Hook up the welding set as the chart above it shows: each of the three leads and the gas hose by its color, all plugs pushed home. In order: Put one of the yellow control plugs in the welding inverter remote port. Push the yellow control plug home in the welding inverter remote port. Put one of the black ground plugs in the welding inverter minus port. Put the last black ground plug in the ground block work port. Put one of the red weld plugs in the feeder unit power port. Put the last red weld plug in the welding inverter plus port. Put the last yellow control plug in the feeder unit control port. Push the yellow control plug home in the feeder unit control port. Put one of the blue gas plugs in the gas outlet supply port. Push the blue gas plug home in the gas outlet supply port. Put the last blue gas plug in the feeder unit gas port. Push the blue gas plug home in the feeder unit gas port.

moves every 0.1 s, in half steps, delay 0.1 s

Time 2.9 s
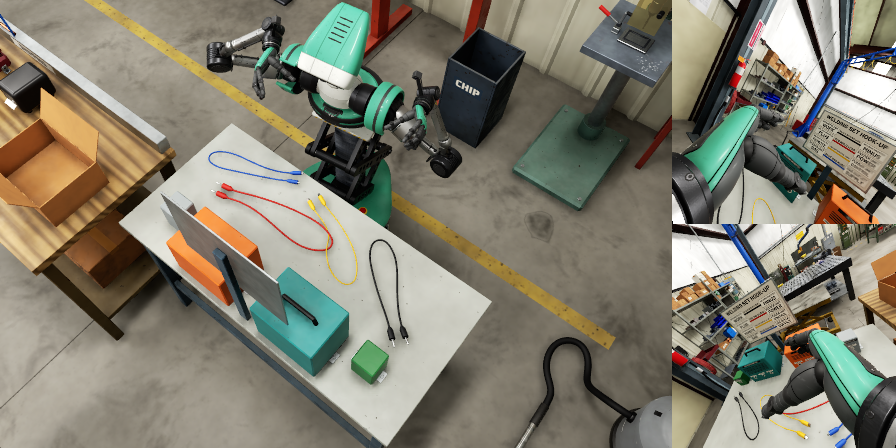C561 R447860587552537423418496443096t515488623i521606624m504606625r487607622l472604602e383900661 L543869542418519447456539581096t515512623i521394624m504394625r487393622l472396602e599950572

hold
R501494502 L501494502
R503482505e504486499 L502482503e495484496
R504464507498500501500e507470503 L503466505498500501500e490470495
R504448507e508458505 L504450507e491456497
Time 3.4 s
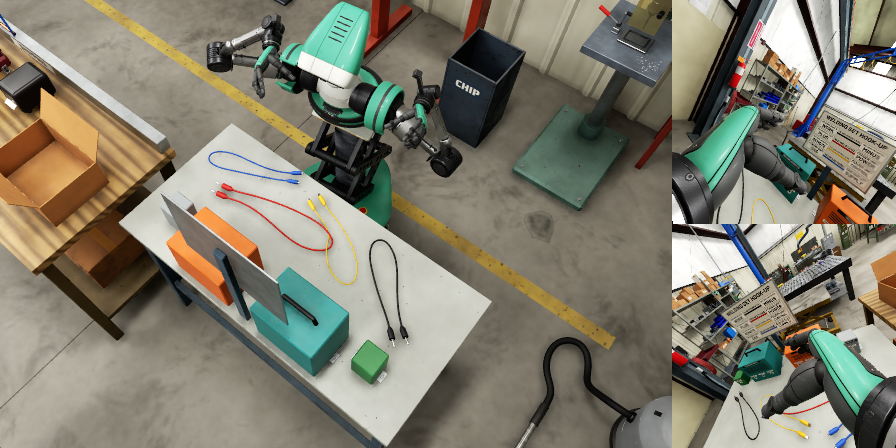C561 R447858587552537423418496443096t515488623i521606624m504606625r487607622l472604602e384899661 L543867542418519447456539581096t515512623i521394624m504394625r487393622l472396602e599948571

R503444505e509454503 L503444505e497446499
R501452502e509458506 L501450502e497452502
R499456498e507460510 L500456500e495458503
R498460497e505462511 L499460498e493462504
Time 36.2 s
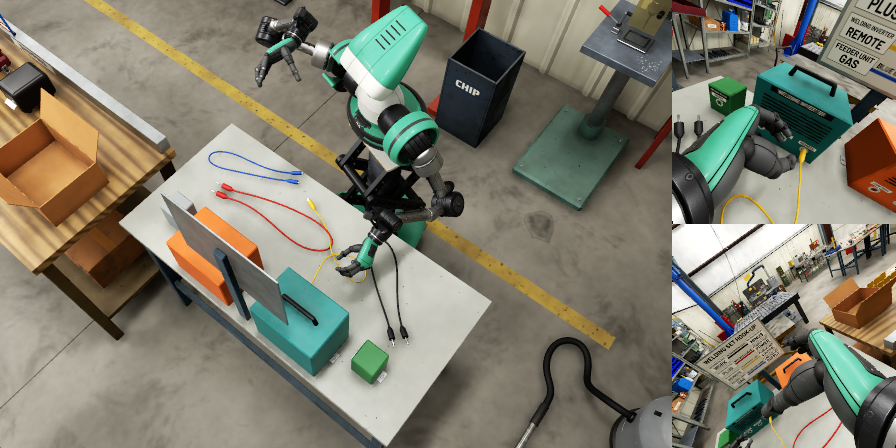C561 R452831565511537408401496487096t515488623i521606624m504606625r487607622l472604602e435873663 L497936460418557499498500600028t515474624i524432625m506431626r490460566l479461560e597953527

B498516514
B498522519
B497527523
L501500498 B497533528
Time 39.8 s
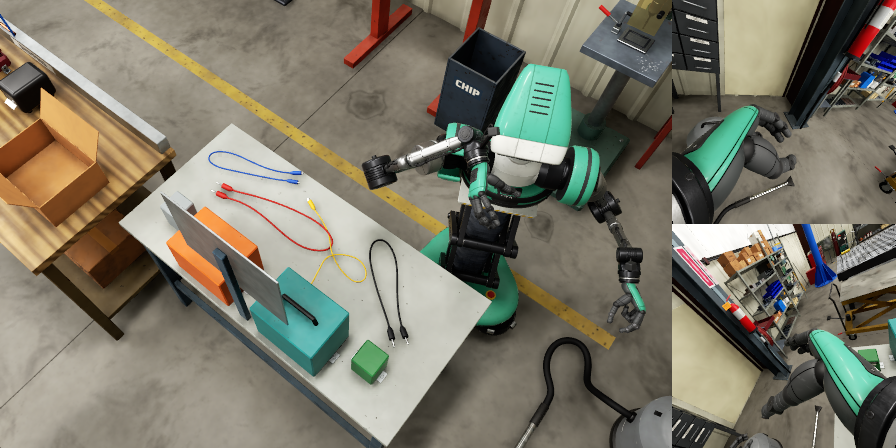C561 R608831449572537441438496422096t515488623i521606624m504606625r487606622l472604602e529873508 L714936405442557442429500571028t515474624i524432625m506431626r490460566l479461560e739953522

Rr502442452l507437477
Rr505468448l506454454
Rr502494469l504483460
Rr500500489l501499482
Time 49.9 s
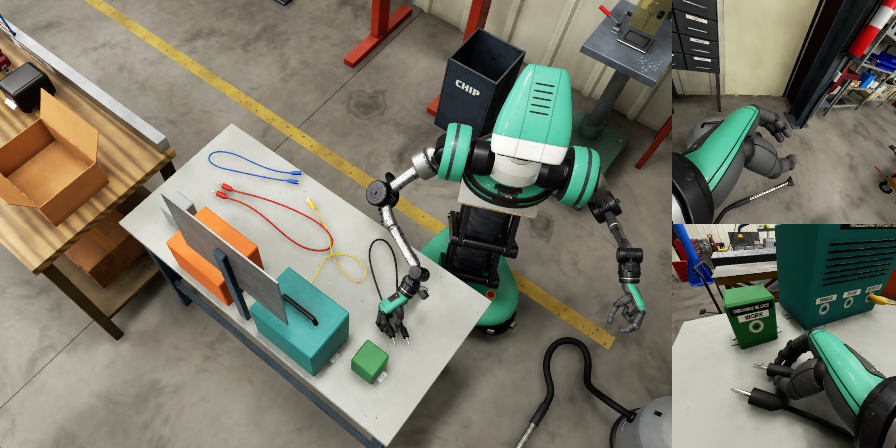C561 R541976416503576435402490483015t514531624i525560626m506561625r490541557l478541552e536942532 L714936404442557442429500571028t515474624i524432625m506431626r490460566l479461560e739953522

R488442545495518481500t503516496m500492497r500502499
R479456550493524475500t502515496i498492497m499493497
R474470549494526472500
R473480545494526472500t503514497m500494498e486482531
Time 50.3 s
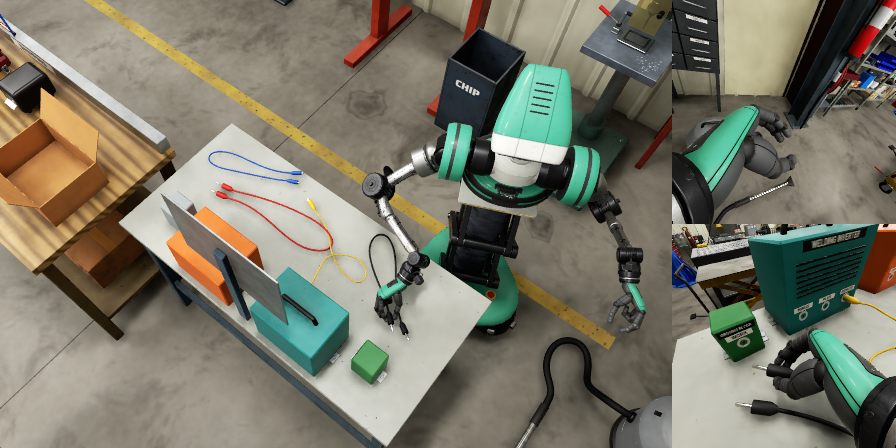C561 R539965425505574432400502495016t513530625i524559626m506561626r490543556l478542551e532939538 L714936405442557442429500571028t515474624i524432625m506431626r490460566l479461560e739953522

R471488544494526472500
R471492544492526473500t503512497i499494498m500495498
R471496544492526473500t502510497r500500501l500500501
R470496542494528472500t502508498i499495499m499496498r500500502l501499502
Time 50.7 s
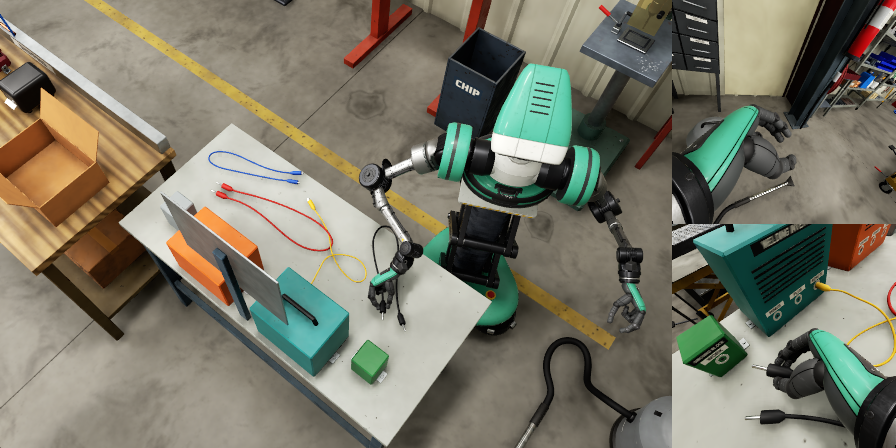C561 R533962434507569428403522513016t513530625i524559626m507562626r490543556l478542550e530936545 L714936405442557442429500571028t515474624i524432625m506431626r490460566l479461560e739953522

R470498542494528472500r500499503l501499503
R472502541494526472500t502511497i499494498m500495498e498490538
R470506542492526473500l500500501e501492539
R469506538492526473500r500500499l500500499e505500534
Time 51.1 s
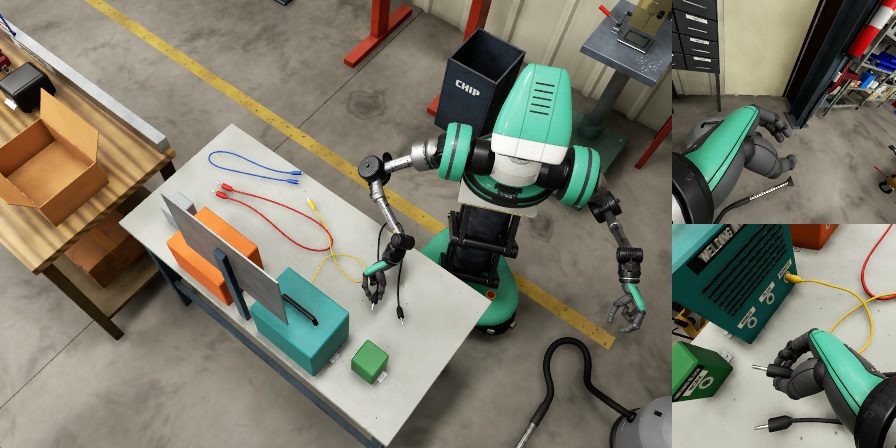C561 R527961442506565424413541529016t513529625i525559626m506562626r490542559l479541553e529934552 L714936405442557442429500571028t515474624i524432625m506431626r490460566l479461560e739953522

R466510528494526471500t503512497i498494498m500494498e511510524
R460514513494526472500t503515496i498493498m500493497r500501498
R450522491494526472500l500501499
R444526472493524475500r499501498l500501499
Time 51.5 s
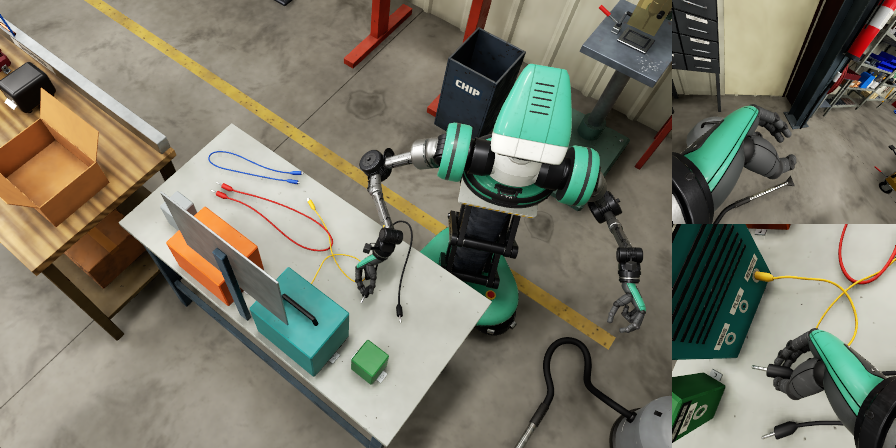C561 R520963447504561420430558541016t513530625i525559626m507562626r490542558l478541552e531936557 L714936405442557442429500571028t515474624i524432625m506431626r490460566l479461560e739953522

R449524458495520481500
R458520460496514487500t503516496i498492497m499492497
R473514470499510490500t503518495i498491497
R485508483
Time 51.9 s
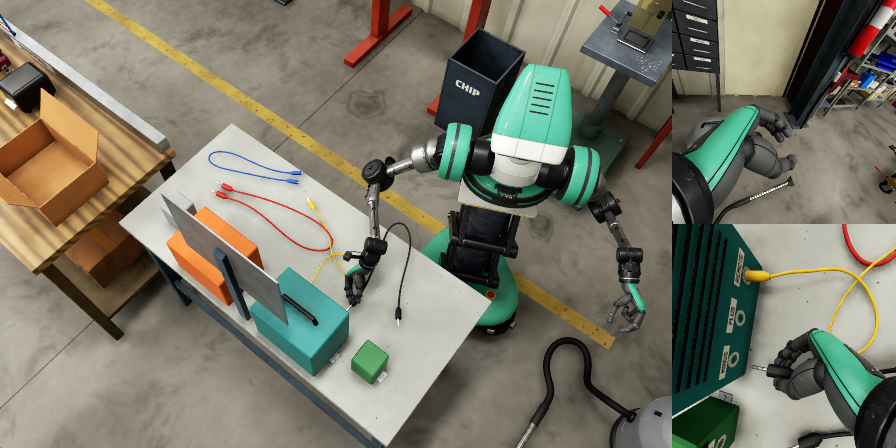C561 R509968440501557418446569547016t513530625i525559626m507562626r489543556l478542551e533940549 L714936405442557442429500571028t515474624i524432625m506431626r490460566l479461560e739953522

R494502493t503517496
R498500499t503512497i498494498m500494498
hold
Rt503510497m500495498
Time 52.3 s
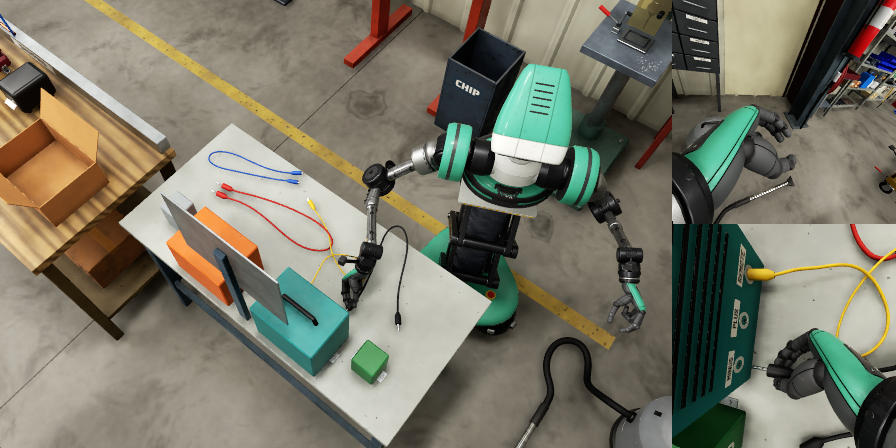C561 R507969438501557418448570549016t513530625i524559626m506562626r489543556l478542551e533940546 L714936405442557442429500571028t515474624i524432625m506431626r490460566l479461560e739953522

Rt503510498i499495499r500500501l501499501
R499498498t503509498r500499502
R495496491503502497500t503511497i499494498
R489494482505502495500
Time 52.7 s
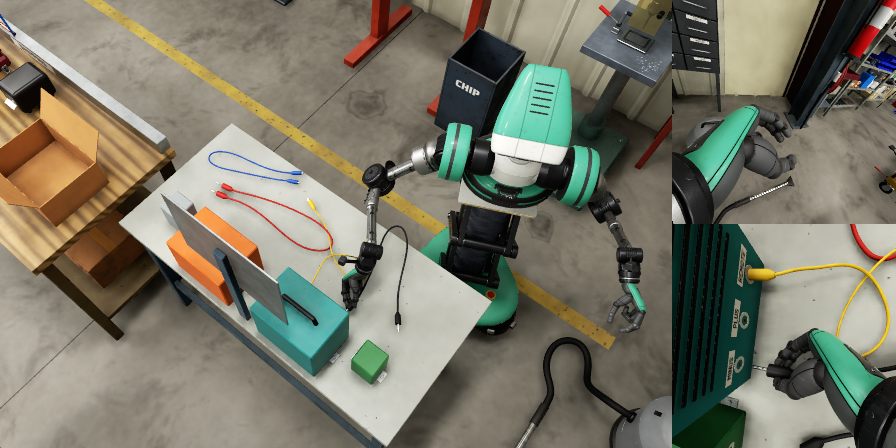C561 R507969437501557418448570549016t513529625i524559626m506562626r490542557l478541552e533940546 L714936405442557442429500571028t515474624i524432625m506431626r490460566l479461560e739953522

R486494479505502495500t502510498e493492469
R484498480t502511498e493492475
R485498483t503513497i499493498m500494498r500501499
R488498487l500501499
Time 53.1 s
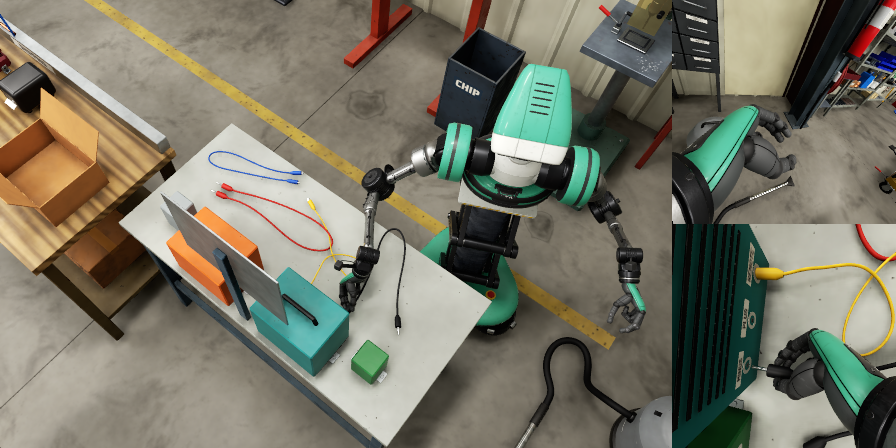C561 R505969433501560420451570551016t513529625i524559626m506562626r490542558l479541552e532939540 L714936405442557442429500571028t515474624i524432625m506431626r490460566l479461560e739953522

R490498488t503512497
R490500488t503515496i498493498m499493497
R490498488t504524492i497488496m499489495r500500501l501499501
R490498488t505534486i496483493m499484492
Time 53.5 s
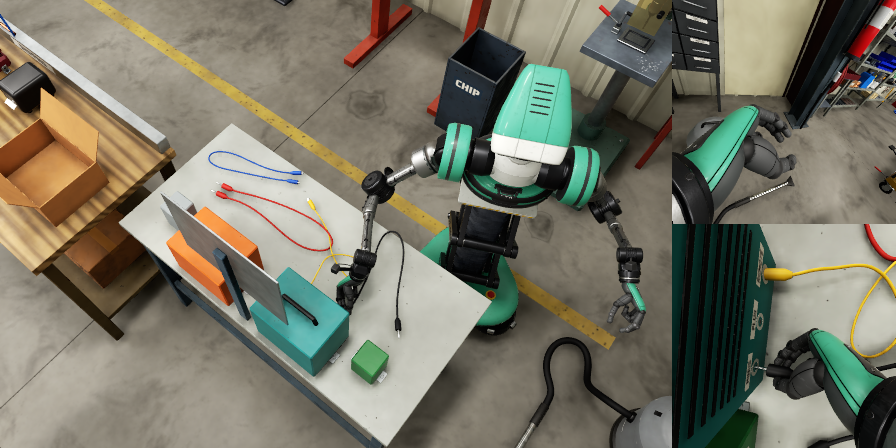C561 R502969431501560420451570552016t513530625i525559626m507562626r490543557l478542552e532939537 L714936405442557442429500571028t515474624i524432625m506431626r490460566l479461560e739953522

R490498486r500500499l501500500
R489496484t506537483i496481492m499482491l500501499
R489496482t507541481i496479491m498480490
R489498482t508544477i495477489m498478488r500501499
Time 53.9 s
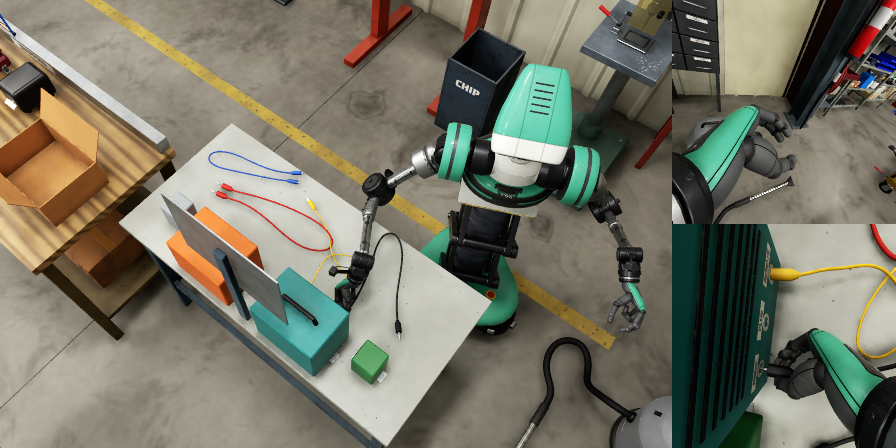C561 R500969429501560420451570552014t512531625i524559626m507561626r490542557l479541552e532939534 L714936405442557442429500571028t515474624i524432625m506431626r490460566l479461560e739953522

R486496481
R488498479i491481491
R487500475i493480491m503477488
R487500475
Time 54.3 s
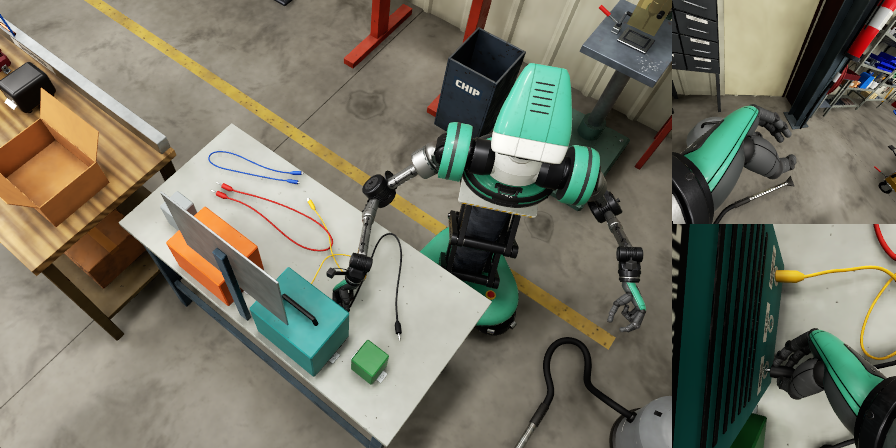C561 R499968427501560420451570552011t508533624i528555625m502562626r490543556l478542551e532938531 L714936405442557442429500571028t515474624i524432625m506431626r490460566l479461560e739953522

R490500480
hold
hold
hold
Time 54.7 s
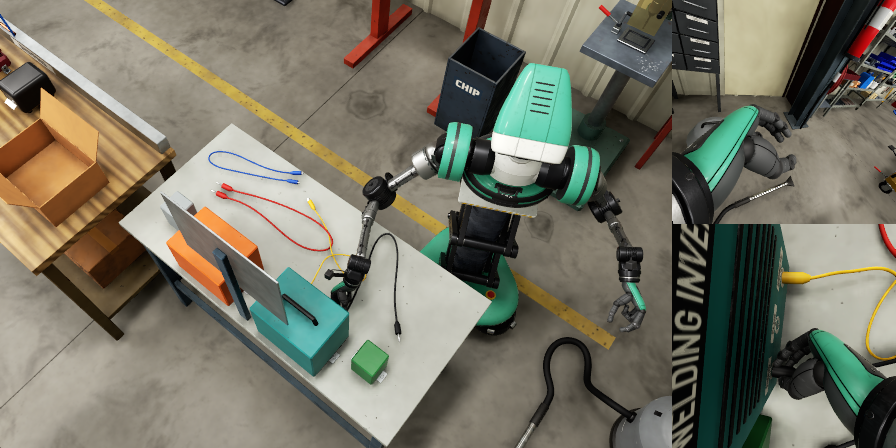C561 R497967426501560420451570552011t506534623i525556625m502564627r490543556l478542551e533938529 L714936405442557442429500571028t515474624i524432625m506431626r490460566l479461560e739953522

hold
hold
R502506493
R506508498t511532486i496484493m503478489
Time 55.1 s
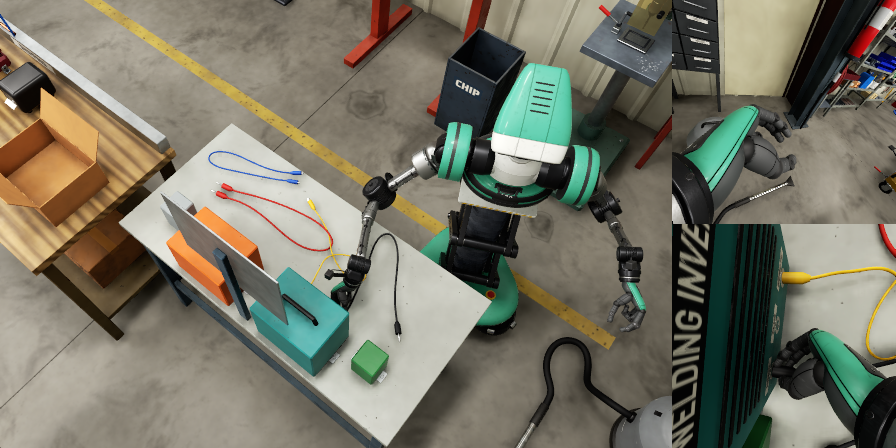C561 R497967426500560420451570552011t506534623i525556625m502564627r490543556l478542551e533938529 L714936405442557442429500571028t515474624i524432625m506431626r490460566l479461560e739953522

R506508498t503512497i498494498m502493498
Rt499500500i500501500m501500500
Rt500499500i500502500m501502500
Rt500499499i500502500m499502499
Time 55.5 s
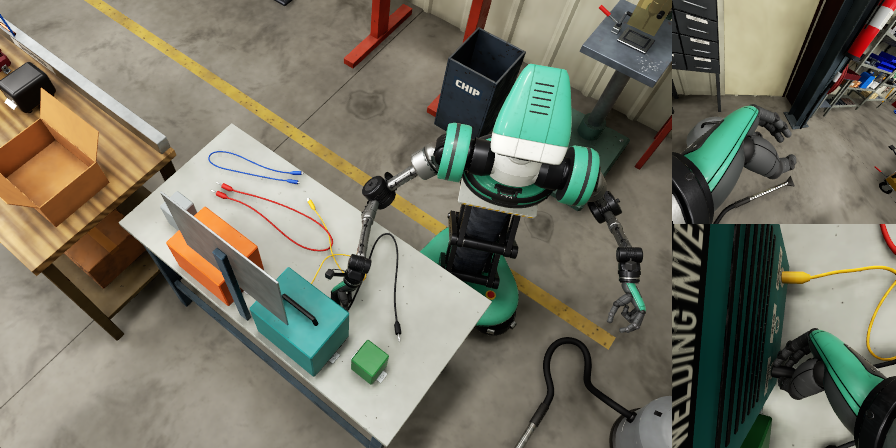C561 R497968426500559419451570551014t505532624i525557625m502566628r490543556l478542551e532938531 L714936405442557442429500571028t515474624i524432625m506431626r490460566l479461560e739953522

Rt500498499i499502500m499502499
Rt502495500i500506500m500504500r500499501l500499501
Rt506490501i500512499m503507499r500500503l500500503
Rt507492501i499512499m503504499r500499504l501498505
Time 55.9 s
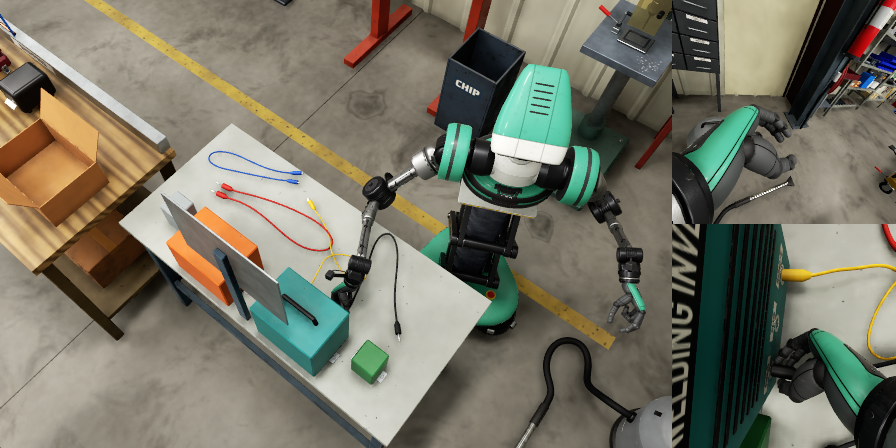C561 R498968425501560420451570551023t507528623i525563625m501569627r490543557l478541552e533939530 L714936405442557442429500571028t515474624i524432625m506431626r490460566l479461560e739953522

Rt506496501i498506500m503500499r500499503l500499503
R501500502500498500500i499500500m503498499r500497504l501497505
R505498509500486500500t502501500r500498504l501498505
R508496514498476501500t501501500i500499500r500499505l501499505
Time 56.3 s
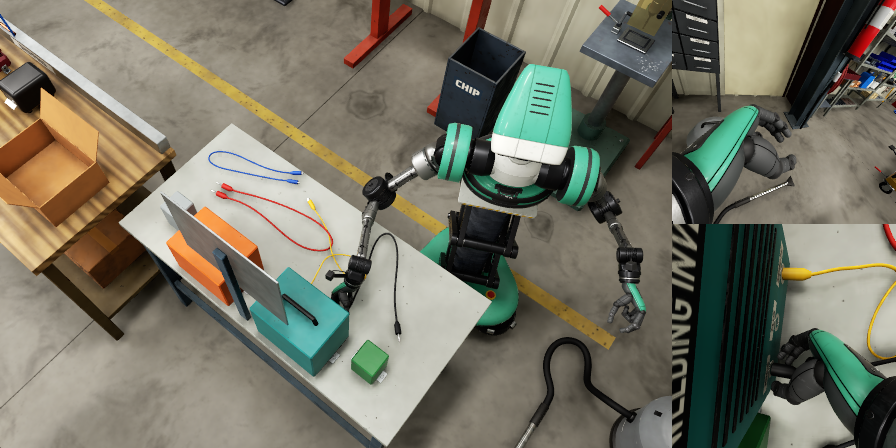C561 R498968425502560420450570551033t514522624i524571625m505571625r490540562l479539557e533939530 L714936405442557442429500571028t515474624i524432625m506431626r490460566l479461560e739953522

R508496512498480501500r500500502l500501504
Rr500500501l500501501
R500498500l500501499
hold
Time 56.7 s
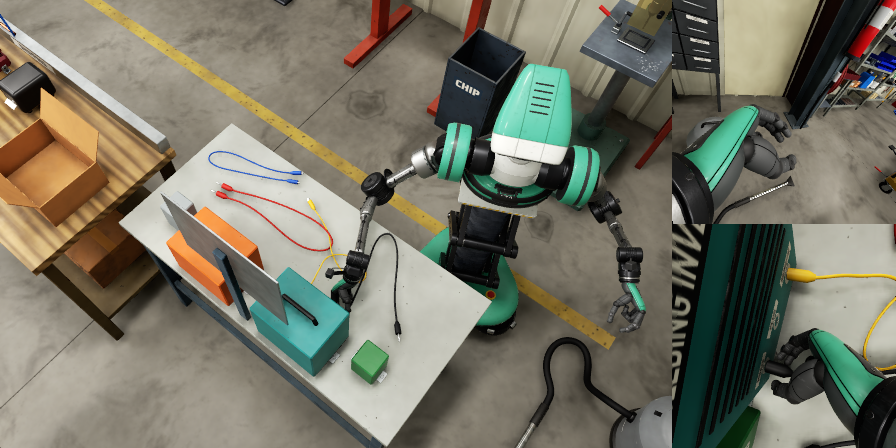C561 R500968427511559420445571545032t514523624i524571625m506570625r490540566l479539561e531938534 L714936405442557442429500571028t515474624i524432625m506431626r490460566l479461560e739953522

hold
hold
R498502499
R495504495t501502500i500499500m500498500
Rt501508500i500493500m500492500
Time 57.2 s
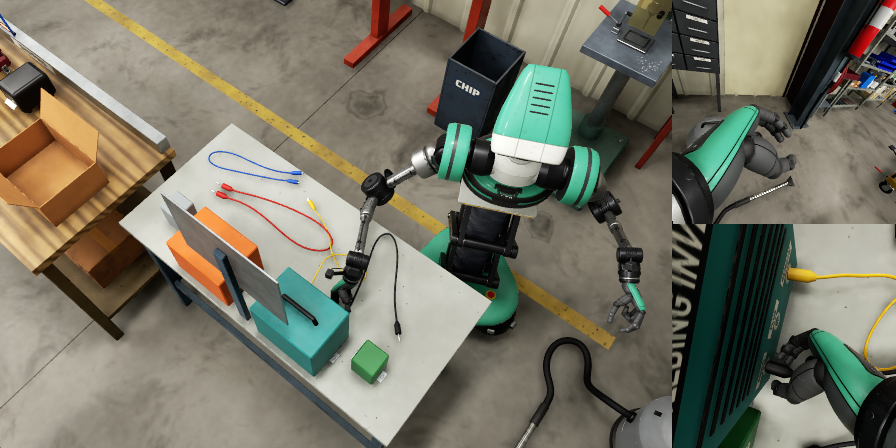C561 R499968427511559420445571545032t514523624i524571625m506570625r490540566l479539560e532938534 L714936405442557442429500571028t515474624i524432625m506431626r490460566l479461560e739953522

Rt500511500i500489500m500489500
Rt500503500i500499500m500499500
Rt501514495i499495498m500494496r500500499l500500498
Rt503529488i498489496m499487493r500500497
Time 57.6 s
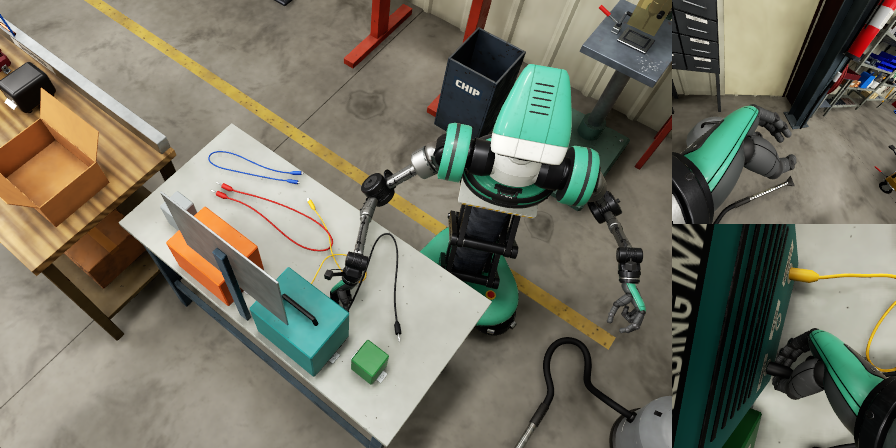C561 R499969427511559420445571545020t515530624i524565625m506565626r490540566l479539560e532938534 L714936405442557442429500571028t515474624i524432625m506431626r490460566l479461560e739953522

Rt505537481i497482493m499480490l501500497
Rr500500497
Rt505535482i497481493m499479490r500500497l501501497
hold
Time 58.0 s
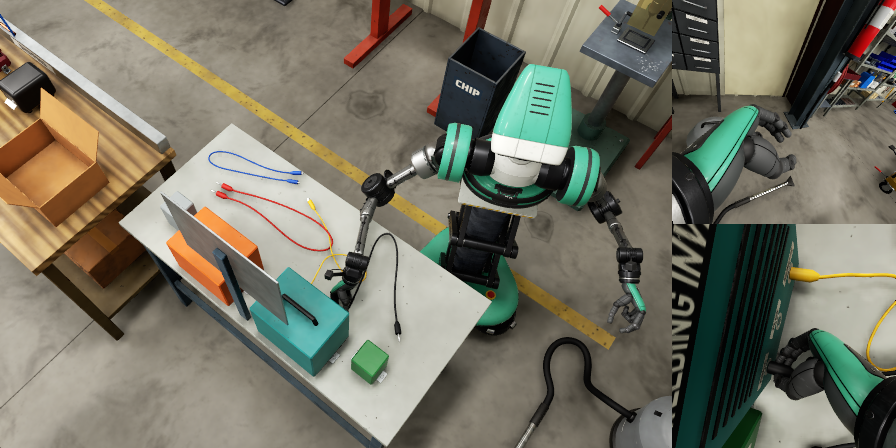C561 R499968426511559420445570545014t515534623i523563624m506564624r490540562l479539557e532938533 L714936405442557442429500571028t515474624i524432625m506431626r490460566l479461560e739953522

Rr500500497l500500498
Rr500501497l500500498
hold
R500500500t505536481i499482493m500480490r500501498l500501498
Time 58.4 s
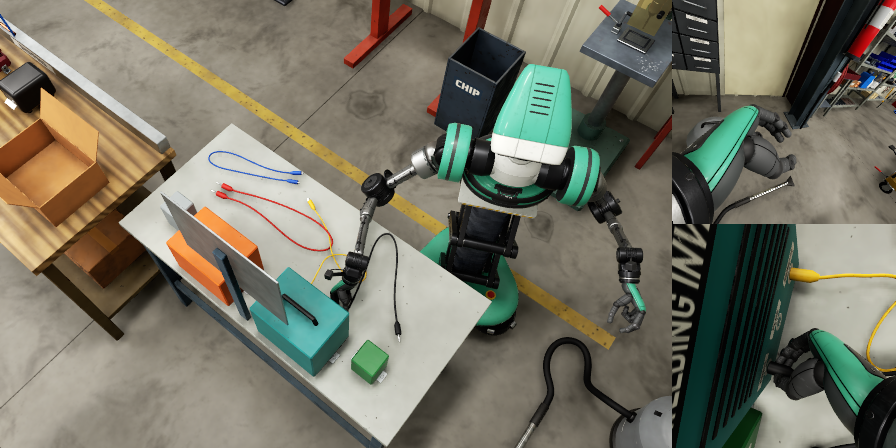C561 R499968426511559420445570544014t515534623i522563624m505563625r490541558l479540553e532938534 L714936405442557442429500571028t515474624i524432625m506431626r490460566l479461560e739953522

R499500496
R496498493
R493498490r499501499l500501499
R490498486
R489498482
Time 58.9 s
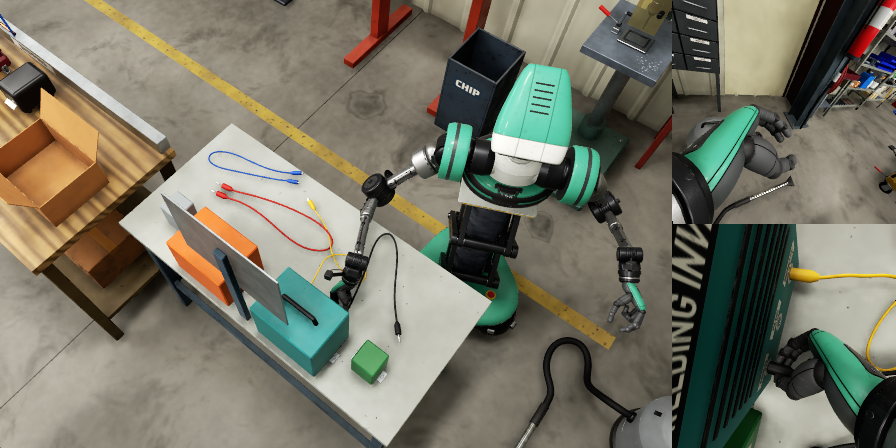C561 R499968426511559420445570545014t515534623i524562624m506564625r490541557l478541552e532938533 L714936405442557442429500571028t515474624i524432625m506431626r490460566l479461560e739953522

R488498480r500502499l500500499
R489498482
hold
hold
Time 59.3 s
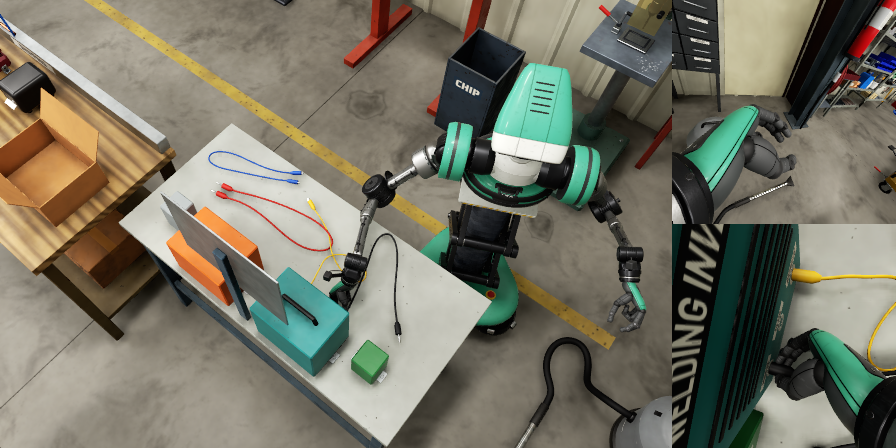C561 R498968426511560421445570545014t512534623i524562624m506564625r490543556l478542551e532938531 L714936405442557442429500571028t515474624i524432625m506431626r490460566l479461560e739953522

hold
R491498482
R492498479
R492498477
R492498477
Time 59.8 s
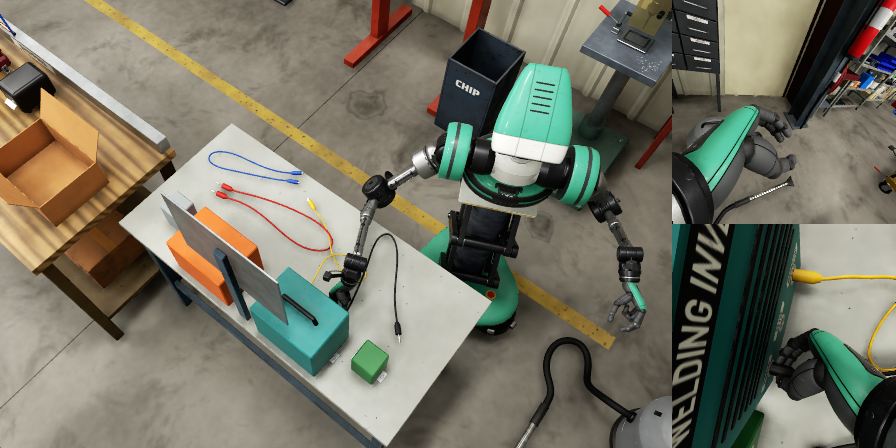C561 R498968425511560421445570546013t511534623i524561624m506564625r490543556l478542551e532938531 L714936405442557442429500571028t515474624i524432625m506431626r490460566l479461560e739953522

hold
hold
R494500485
R498500492
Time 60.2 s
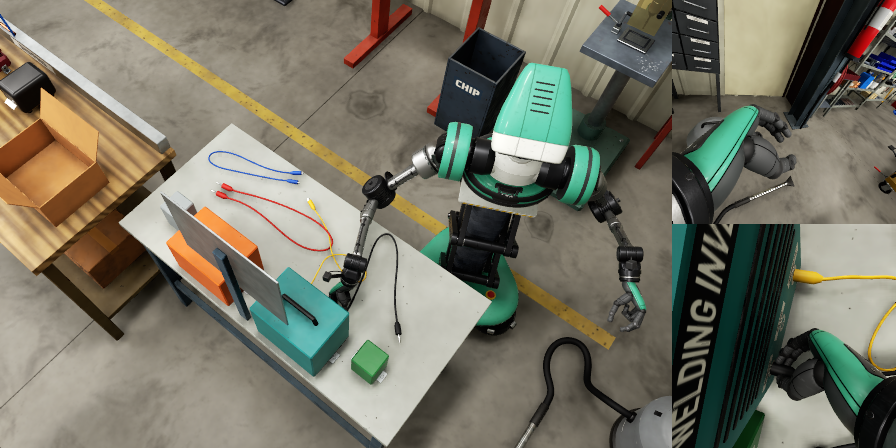C561 R498968425511560421445570546013t510535623i524561624m506564625r490543556l478542551e532937530 L714936405442557442429500571028t515474624i524432625m506431626r490460566l479461560e739953522

R499502496
R502504499t506528488i497488496m499484494e497496511
R502504499t502510497i499496499m500494498
Rt499500500i500501500m500501500
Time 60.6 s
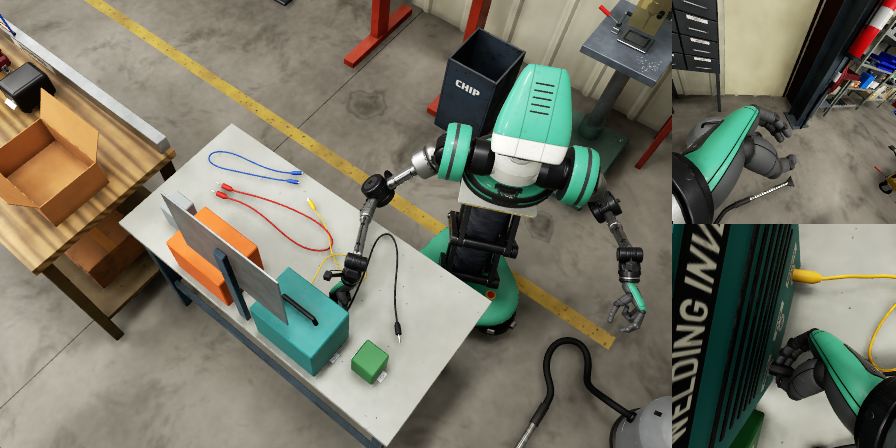C561 R498968426510559420445570545014t512534623i524562624m506565625r490543556l478542551e532937532 L714936405442557442429500571028t515474624i524432625m506431626r490460566l479461560e739953522

Rt499499500
R501502498t499499500i500502500m500502500
Rt500499499i500502500m500502500
Rt500494500i500506501m500506500r500499501l500499501
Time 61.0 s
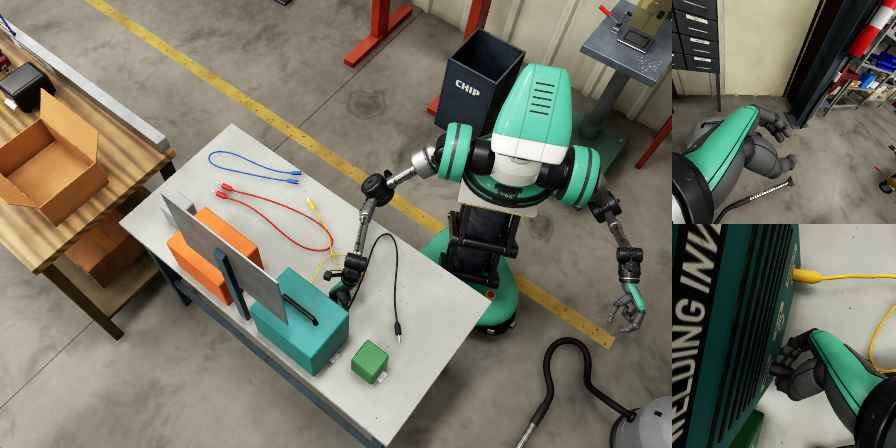C561 R498968426511559420445570545019t511531623i524564624m506566625r490543556l478542551e531937533 L714936405442557442429500571028t515474624i524432625m506431626r490460566l479461560e739953522

Rt502491500i500509501m500504500r500499502
Rt503492501i500506501m500502500r500498506l501498505
Rt503497501i500502500r500499504l501499504
Ri500499500r500499506
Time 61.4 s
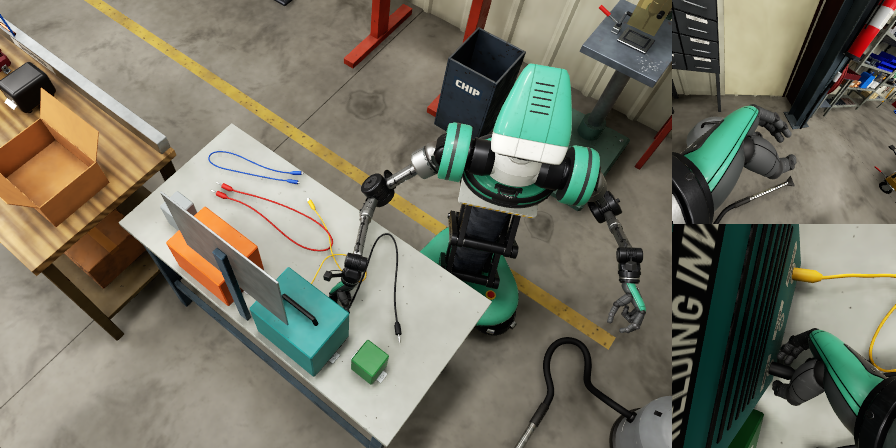C561 R498969426511559420445571545033t513523624i524572625m506571625r490541560l478540554e531937533 L714936405442557442429500571028t515474624i524432625m506431626r490460566l479461560e739953522

Rr500499505l501499503
Rr500498503
Rt501500500r500500502l501499502
Rr500500501l500500502
R499498502
R496490509
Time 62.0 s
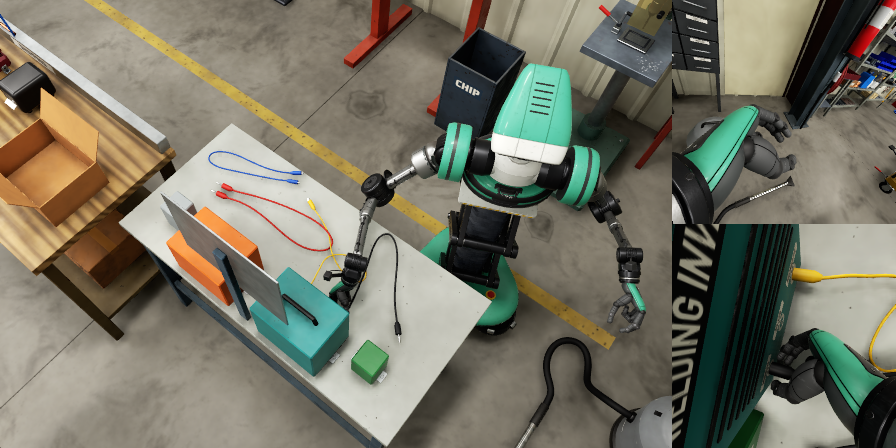C561 R498968426511559420445571545032t515523624i524571625m506570625r490540565l479538558e531937533 L714936405442557442429500571028t515474624i524432625m506431626r490460566l479461560e739953522

R493480521
R492468529
R494460537
R507454548
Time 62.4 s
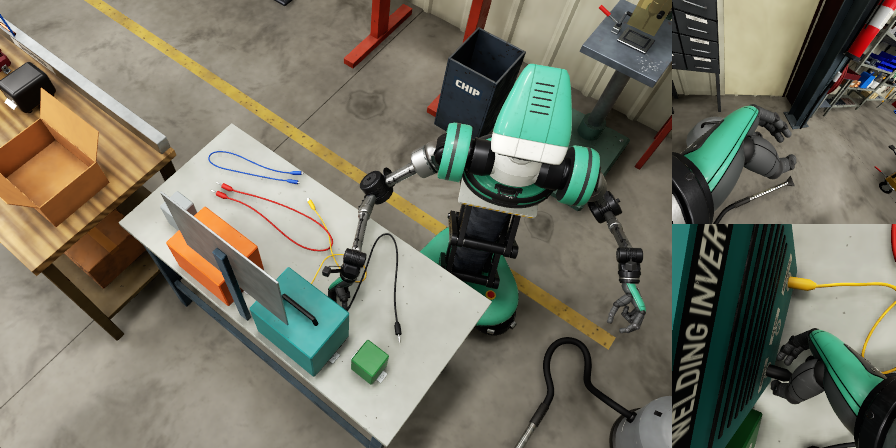C561 R497965429511559420445570545032t515523624i524571625m506570625r490540566l479539559e530936536 L714936405442557442429500571028t515474624i524432625m506431626r490460566l479461560e739953522

R528450555m500499500
R558456544502494508500
R581466523504486515500e495490533
R593482499506480521500t500501500i500499500e494492510
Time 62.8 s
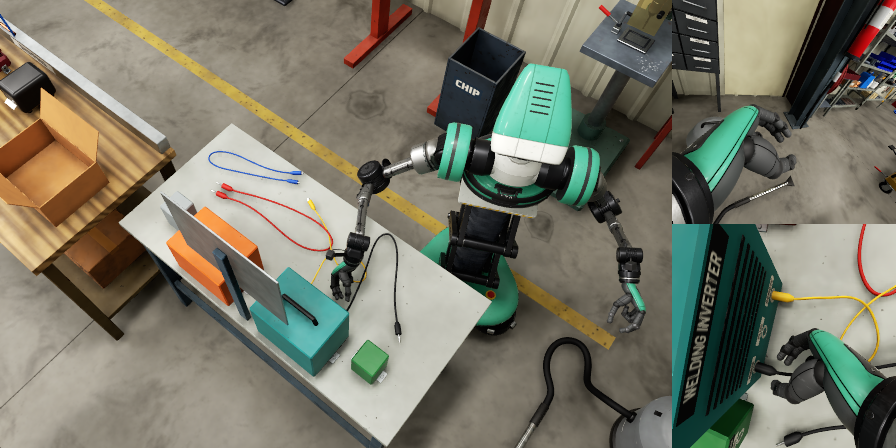C561 R502956439510559420443569544032t515523624i524571625m506570625r490540566l479539559e528933545 L714936405442557442429500571028t515474624i524432625m506431626r490460566l479461560e739953522

R595494482507478525500e495496491
R585504478508476529500
R571508480506476529500
R560512483506474529500
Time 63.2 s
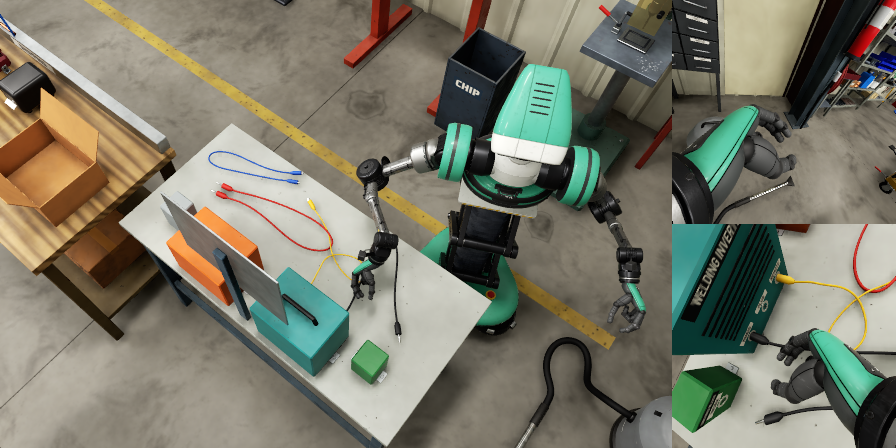C561 R521954438511565425426556537031t515524624i524570625m506569625r490540566l479539559e527933545 L714936405442557442429500571028t515474624i524432625m506431626r490460566l479461560e739953522

R554514485506474528500
R550512486508476529500
R548514487508476529500
R546516487506476529500
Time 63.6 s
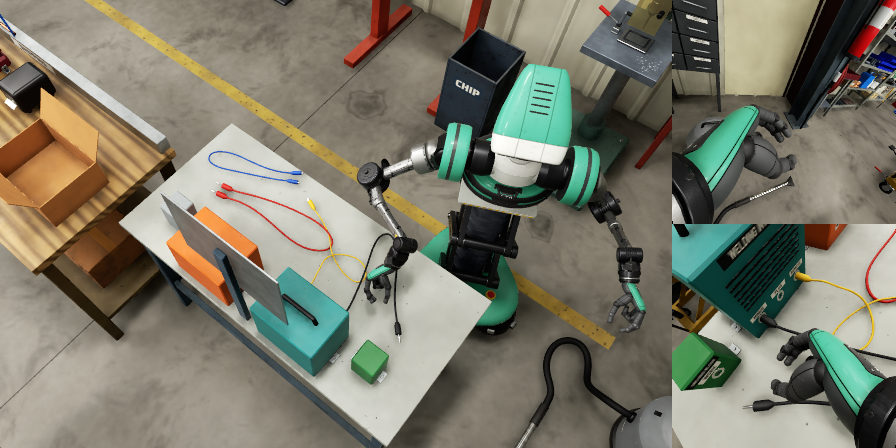C561 R532957435509570429411537525031t515524624i524570625m506569625r490540566l479539559e528934542 L714936405442557442429500571028t515474624i524432625m506431626r490460566l479461560e739953522

R544518488506476529500
R542518488506476529500
R540516489506476529500
R540518489508476527500
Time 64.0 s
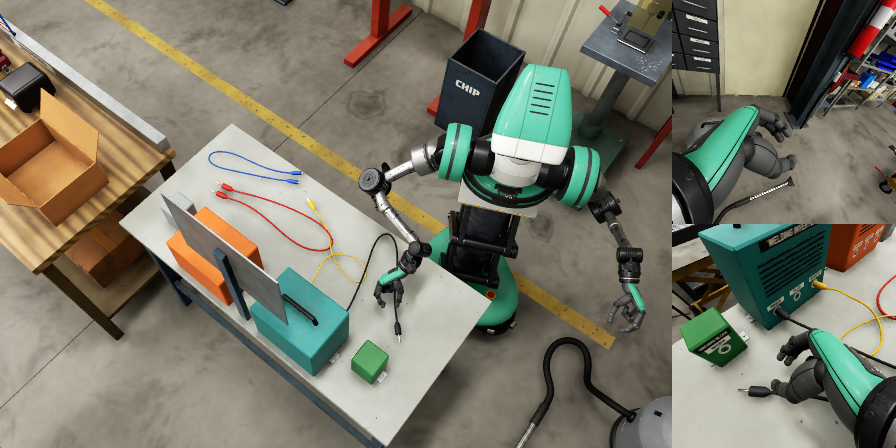C561 R541960433506575434402517510031t515524624i524570625m506569625r490540566l479539559e529936538 L714936405442557442429500571028t515474624i524432625m506431626r490460566l479461560e739953522

R539518489508476527500e504502484
R535516490507478525500
R529512492505480524500
R521510494502486516500
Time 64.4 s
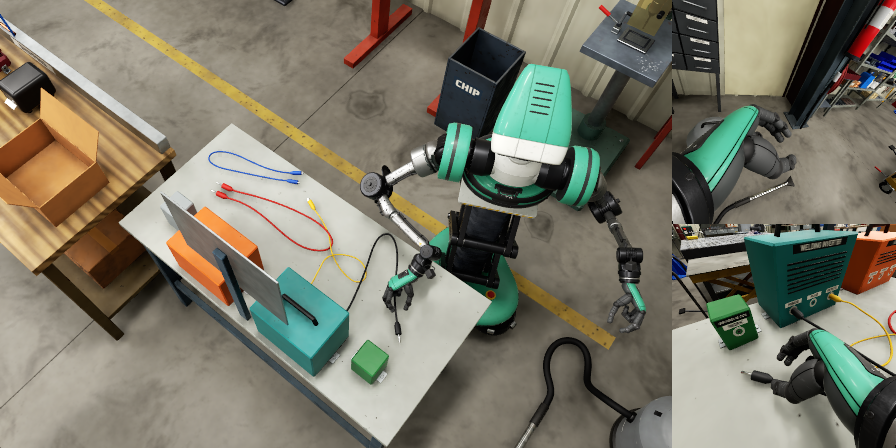C561 R549964431501579438400497494031t515524624i524570625m506569625r490540566l479539559e530937535 L714936405442557442429500571028t515474624i524432625m506431626r490460566l479461560e739953522

R513506496500492508500
R506502498501496504500
hold
hold
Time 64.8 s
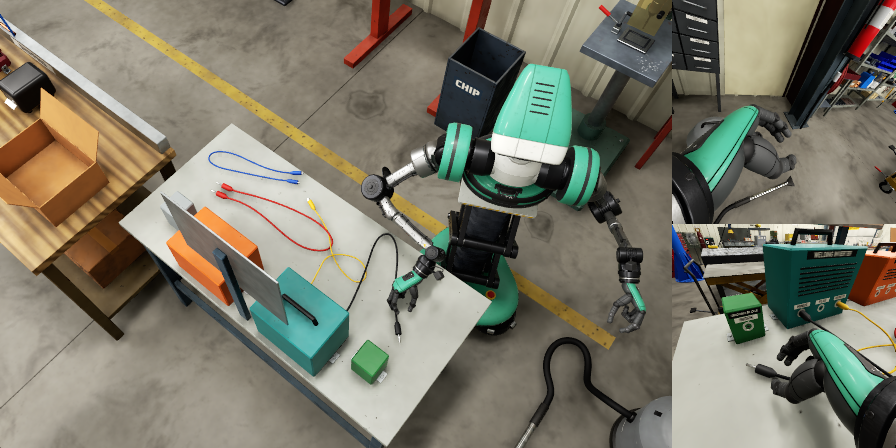C561 R552965430499579439401489487031t515524624i524570625m506569625r490540566l479539559e531938534 L714936405442557442429500571028t515474624i524432625m506431626r490460566l479461560e739953522

R492516471506504498500
R484532444512508499500
R483548440512508499500
R488552458508504500500
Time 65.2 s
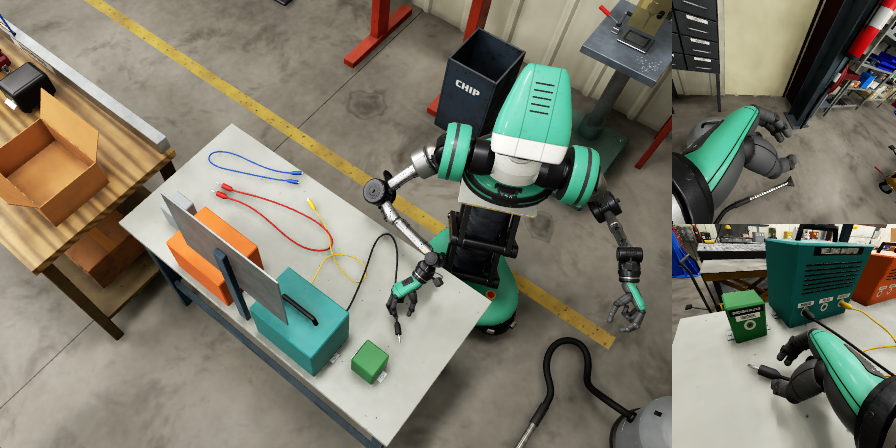C561 R550969425498582443401490489031t515524624i524570625m506569625r490540566l479539559e534940529 L714936405442557442429500571028t515474624i524432625m506431626r490460566l479461560e739953522

R492550479504502499500e514510484
R496538495e507504494
R499522502
hold
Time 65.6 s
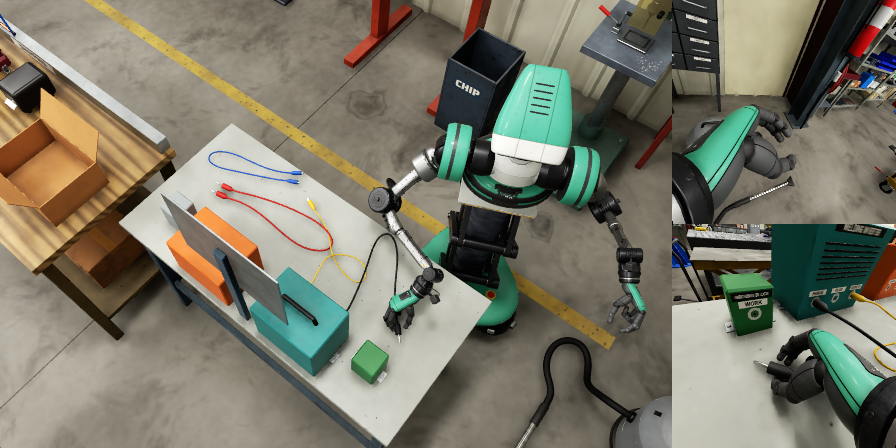C561 R548978419497584446401490491031t515524624i524570625m506569625r490540566l479539559e538943524 L714936405442557442429500571028t515474624i524432625m506431626r490460566l479461560e739953522

R500502500
hold
hold
R500502500
R500504500
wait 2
Rt499505500i500495500m500494500
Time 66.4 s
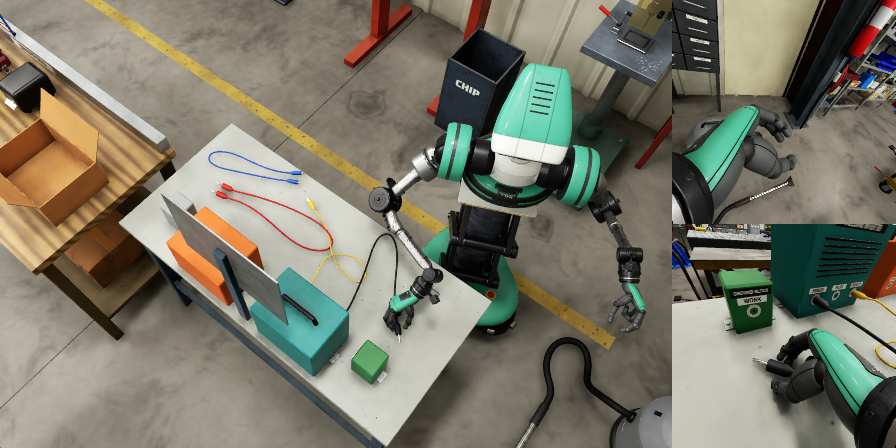C561 R549979419497584446401490491030t515524624i524570625m506570625r490540566l479539559e538943525 L714936405442557442429500571028t515474624i524432625m506431626r490460566l479461560e739953522

Rt500510500i500490500m500490500
Rt501514497i499493499m499493498r500500499l500501499
Rt503529488i497486495m499485493r500500497l501501498
R502506499502500499500t505539480i497480492m498480490l501500497
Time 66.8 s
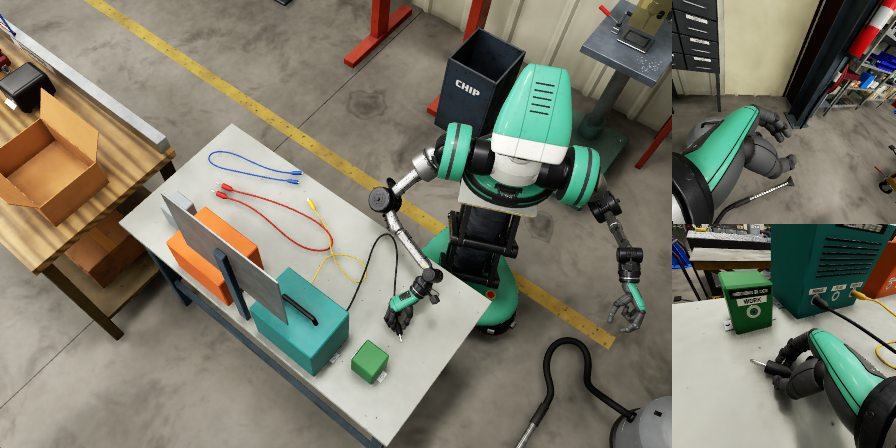C561 R548979419497584446401490491017t515532624i524564625m507564625r490540565l478539559e538943525 L714936405442557442429500571028t515474624i524432625m506431626r490460566l479461560e739953522

Ri497479492r500500497l501500497
Rt504535482m499480491r500500497
Rr500500497l500500498
Rr500500497l500500498
